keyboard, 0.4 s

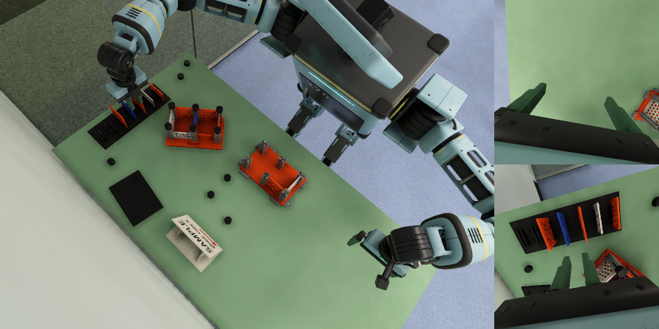R -294 908 605, 1 100 1, 69 -1 72, 22. L 407 876 116, 0 100 0, -74 0 67, 110. Base. Camera 1028, 7 91 40, 100 -8 0

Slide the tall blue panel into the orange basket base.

R> a41 f21 w21 q1
